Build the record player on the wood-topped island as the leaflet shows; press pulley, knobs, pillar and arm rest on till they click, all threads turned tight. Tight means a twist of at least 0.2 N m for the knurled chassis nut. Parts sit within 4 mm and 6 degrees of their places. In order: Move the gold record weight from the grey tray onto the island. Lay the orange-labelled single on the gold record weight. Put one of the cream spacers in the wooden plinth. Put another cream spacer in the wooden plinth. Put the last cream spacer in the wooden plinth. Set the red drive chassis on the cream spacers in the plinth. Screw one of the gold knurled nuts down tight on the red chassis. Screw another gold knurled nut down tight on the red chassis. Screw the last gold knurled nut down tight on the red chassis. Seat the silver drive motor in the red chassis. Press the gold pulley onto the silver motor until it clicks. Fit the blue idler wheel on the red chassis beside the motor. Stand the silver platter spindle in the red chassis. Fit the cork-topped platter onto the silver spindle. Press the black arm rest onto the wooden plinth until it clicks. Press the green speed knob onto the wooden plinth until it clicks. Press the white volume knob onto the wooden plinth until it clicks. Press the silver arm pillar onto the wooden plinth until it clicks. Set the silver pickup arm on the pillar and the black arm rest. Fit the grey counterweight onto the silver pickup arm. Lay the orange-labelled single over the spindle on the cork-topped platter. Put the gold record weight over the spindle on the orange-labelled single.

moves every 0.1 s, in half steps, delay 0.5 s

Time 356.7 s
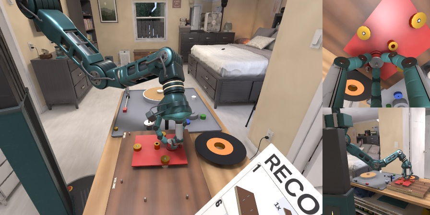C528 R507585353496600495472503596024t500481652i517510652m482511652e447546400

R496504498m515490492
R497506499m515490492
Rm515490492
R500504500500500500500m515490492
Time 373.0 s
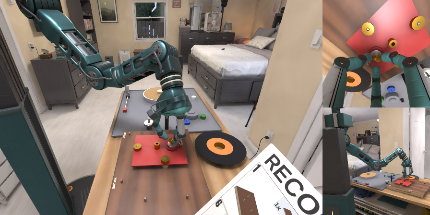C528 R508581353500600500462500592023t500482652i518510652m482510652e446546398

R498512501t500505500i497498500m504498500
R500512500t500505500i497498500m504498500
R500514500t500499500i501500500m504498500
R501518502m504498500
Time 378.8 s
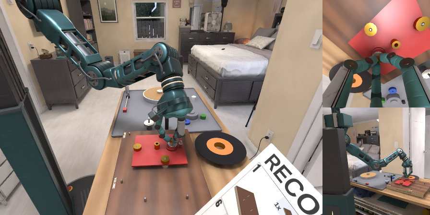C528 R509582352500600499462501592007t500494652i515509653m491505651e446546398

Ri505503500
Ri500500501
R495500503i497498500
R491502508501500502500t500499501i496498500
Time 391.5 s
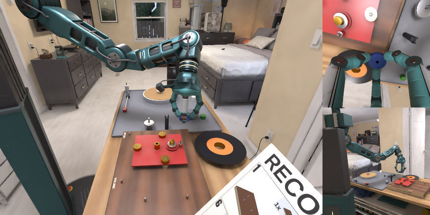C528 R519576374500600501522499598033t500478652i523513652m479512652e461533409

R498504489
hold
R500500500
hold
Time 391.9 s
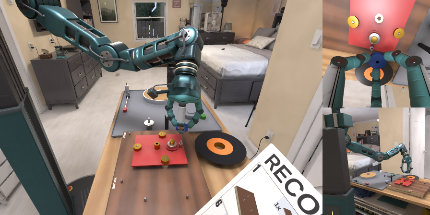C528 R515574356500600500523500597033t500478652i523513652m479512652e460529398

hold
hold
R500504500
R500510500
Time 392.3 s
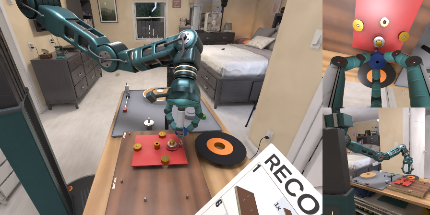C528 R514575354500600500523500597033t500478652i523513652m479512652e459529396

R500512500
R499512498
R499512498
R499512498
R500512500
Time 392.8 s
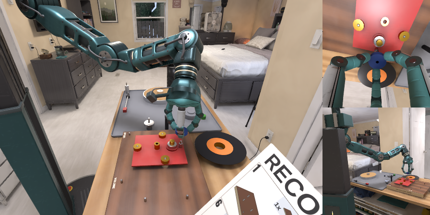C528 R515575353500600500523500597033t500478652i523513652m479512652e459529396

R500512500
R500512500
R500512500i487491494
R499512498i487491494
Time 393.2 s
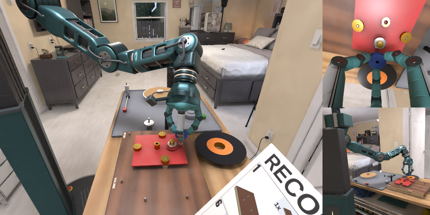C528 R515577353500600500523500597033t500478652i523513652m479512652e459530396

R499512498i487491494m512492495
R500512500i487491494m512492495
R500512500i487491494m512492495
R500512500i487491494m512492495
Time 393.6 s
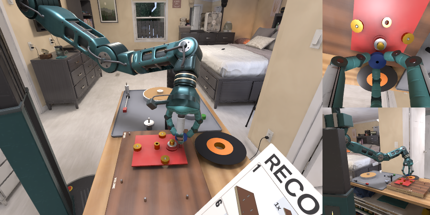C528 R515579353500600500523500597033t500478652i523513652m479512652e459530396

R500510500i488491494
R500508500i488491494
Ri488491494m512492494
Ri487491494
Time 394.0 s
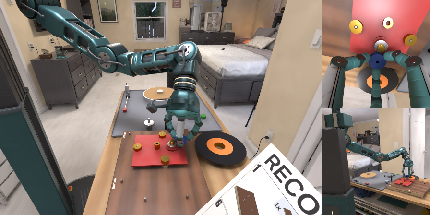C528 R515582353500600500523500597033t500478652i523513652m479512652e458530396

Ri488491494
Rt500509497i489492496m510493496
Rt500504499i495497499m504497499
R500502500500502500500t500499500i501500500m499500500
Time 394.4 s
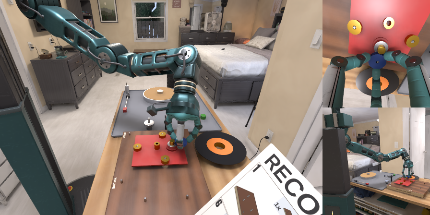C528 R515584353500600500523500597033t500478652i523513652m479512652e458530396

hold
R500500500500500500500t500498500i501501500m499501500
R499482503500498500500t500498500i502501500m498501500
R498458504500496500500t500495500i504502500m496502500
R492448513500494500500t500491500i507504500m494504500
R483454526500488500500i504503500
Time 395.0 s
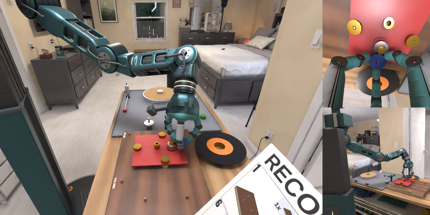C528 R515584353500600500524500597035t500476652i524514652m477513652e458530396

R469474550500478500500t500495500
R454492572501466502500t500498500
R442508590501458502500
R435512601501452502500
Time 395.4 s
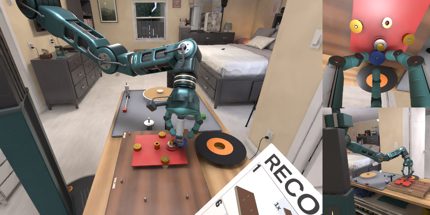C528 R514579353500600500522500598042t500472652i527515652m475515652e458531397

R432520603501450502500
R434526602501450502500
R440532593501456502500
R448534581501462502500
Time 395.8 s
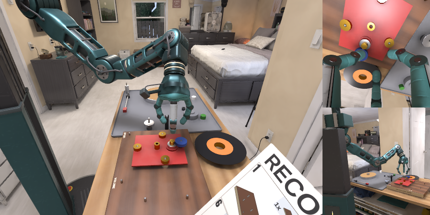C528 R507575365500600500504500600052t500466652i530517652m470517652e452541402

R462534559501472502500
R475532538501482502500
R487522521500490500500
hold
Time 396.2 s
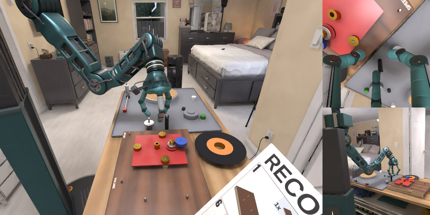C528 R494579386500600500470501595053t500466652i530517652m470517652e438557414

hold
hold
R498522501t500501500i499499500
R497544502t500503499i496498499m504498499
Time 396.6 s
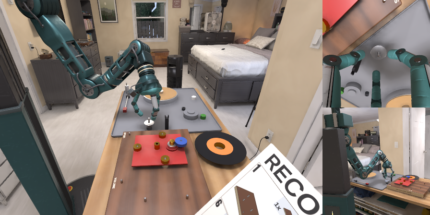C528 R487585397500600499453500588053t500466652i530517652m470517652e426565420

R496554501501500502500t500500501i499500500m501500500
R498546501t500499500
R500530500
R500514500
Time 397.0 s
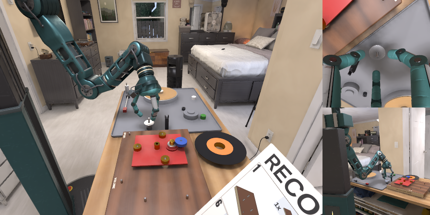C528 R487586397500600499452501588053t500466652i530517652m470517652e425566421

R500506500
hold
R500500500t500501500
hold
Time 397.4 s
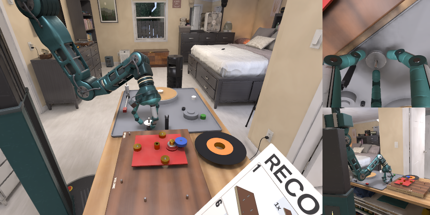C528 R486595398499600500452500588050t500466653i529516652m472516652e420567422

Rt500502500i498499500m502499500
Rt500504500i496498500m504498500
Rt500504500
Rt500504500i496498500m504498500
Rt500504500i496498500m504498500
Rt500504500i496498500m504498500
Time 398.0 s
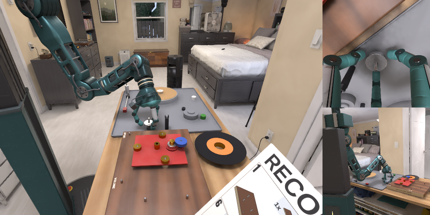C528 R487597398499600500452500588050t500466652i529517652m471517652e419568422

Rt500502499i496498498m504498498
Rt500507497i490494495m510494495
Rt500512495i484491492m516491492
Rt500513495i484491493
R500494500
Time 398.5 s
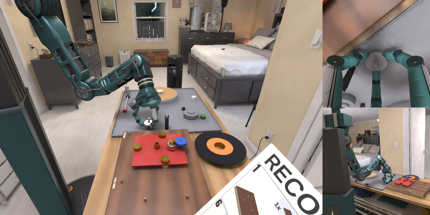C528 R487597398500600500452500588041t500471652i525514653m475514653e419568422

R500470500
R501442494
R505428482
R507428464500498500500
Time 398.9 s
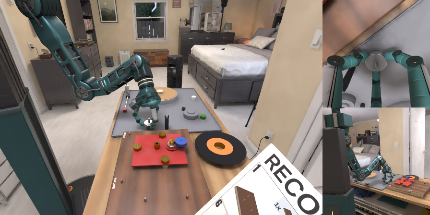C528 R487597398499600500452500588038t500472652i524514652m477513652e419568422

R515438432500494500500
R521448402500492500500
R526458381500492500500
R526464374500492500500
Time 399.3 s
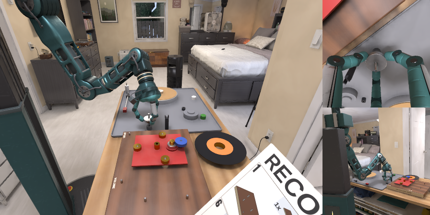C528 R487590397500600500452500588038t500472652i524514652m477513652e422567421

R525472380500492500500
R522480393499494498500
R517494421499494498500
R510506447
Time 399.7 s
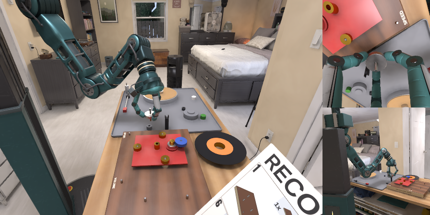C528 R489579385500600500450500586038t500472652i524514652m477513652e431562414

R507510474
R503506491
hold
hold
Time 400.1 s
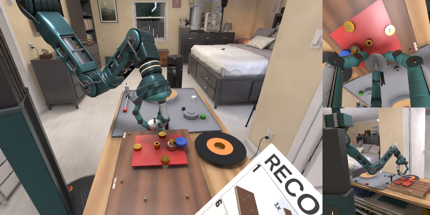C528 R495573358499600501445499583038t500472652i524514652m477513652e438554400

hold
hold
R500504500
R500508500497500499500
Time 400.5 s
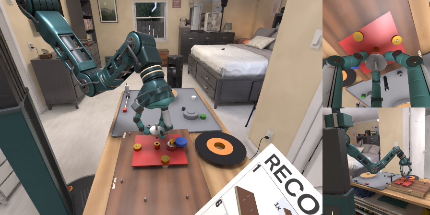C528 R496574352500600500444500583038t500472652i524514652m477513652e438552396

R498510501
R499510503498500501500
R499512503498500501500
R498512501
R498512501498500501500
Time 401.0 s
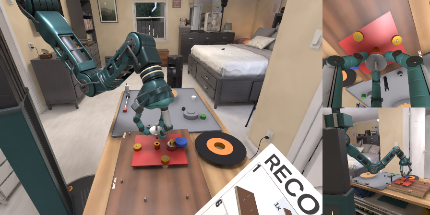C528 R496575352500600500444500583038t500472652i524514652m477513652e438552397

R500510500
R501510502
R500510500
R498512501
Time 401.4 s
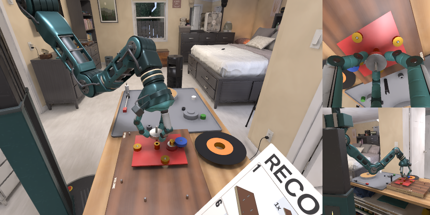C528 R496577353499600499444501583038t500472652i524514652m477513652e437553398

R498512501
R500512500
R500512500
R498512501
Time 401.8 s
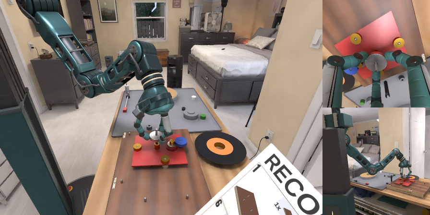C528 R496580353499600498444501583038t500472652i524514652m477513652e436554398

R498510501
R498506501
hold
hold
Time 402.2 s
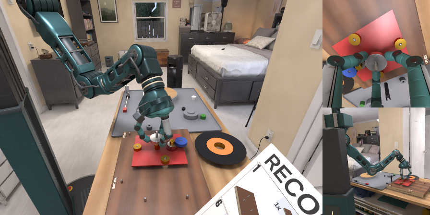C528 R496582353499600498444501583038t500472652i524514652m477513652e436555399

R500502500t500508497i490494496m509494496
R500502500500502500500t500502499i498499499m502499499
Rt500499500i501500500m499500500
R500496500500500500500t500499500i501501500m499501500
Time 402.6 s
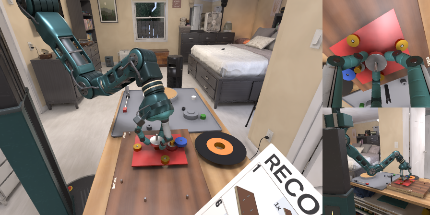C528 R496584353499600498444501583038t500472652i524514652m477513651e435555399

R500472500500498500500t500498500i501501500m499501500
R501442502t500498500i502501500m498501500
R502428511t500497500i503502500m497502500
R506436527t500497500i503502500m496502500
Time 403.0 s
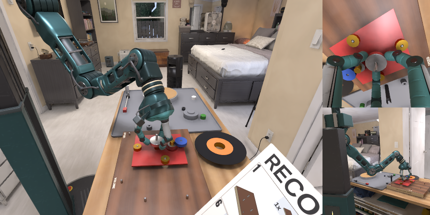C528 R496584353499600498444501583039t500472652i524514652m476514652e435555399

R514460556500498500500i503502500
R521480585t500498500
R525496613503498501500m499501501
R527500629503496501500
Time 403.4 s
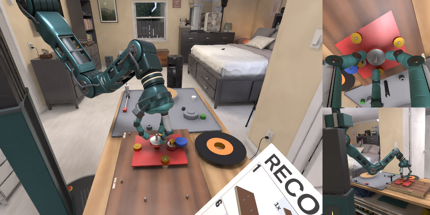C528 R496579353499600498444502583043t500469652i526515652m475515652e437554398

R523502639
R519502639503496501500
R513500638
R510502638503496501500
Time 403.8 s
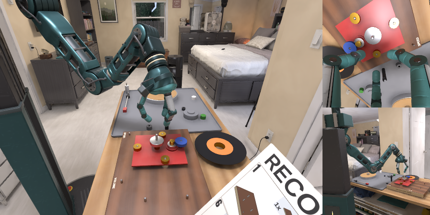C528 R499570366500600497443502582051t500466652i529517652m471517652e441552402

R506506638
R502512639503496501500
R496520638
R493524637502496499500
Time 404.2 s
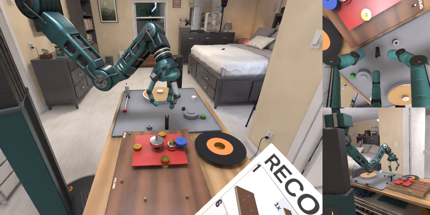C528 R504570394500600499441501581052t500465652i530517652m470517653e443554416

R489528635500496500500
R485528635500496500500
R482528635
R478528633503496501500
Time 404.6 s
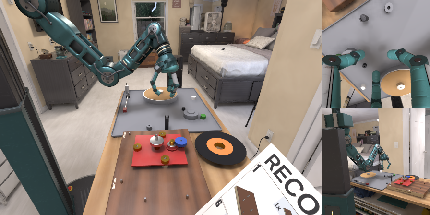C528 R505571419500600499439500579052t500465652i530517652m470517653e443555430

R476528622
R477526605
R482528577500498500500
R487530549
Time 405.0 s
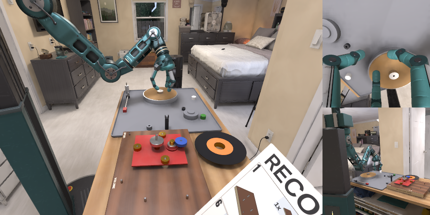C528 R503577451500600499437501578052t500465652i530517652m470517653e440555443

R492520524
hold
R500500500
hold
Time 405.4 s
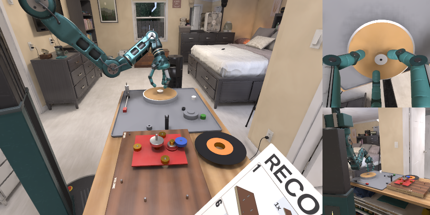C528 R499583475500600500436500577052t500465652i530517652m470517653e437553455

R502502499t500502501i499499501m503498500
R502516499t500501500i499499500m503498499
R504532499t500505498i493496498m508495497
R502536499t500501500i499500500m501500500
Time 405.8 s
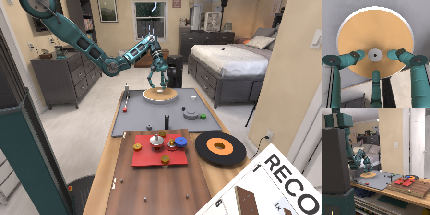C528 R498586479500600500435500576052t500465652i530517652m470517653e436553458

R502532499t500505499i494497499m505497499
R500522500t500499501i501501501m498501501
R500512500t500502500i497498500m503499500
Rt500499501i502501501m497502501
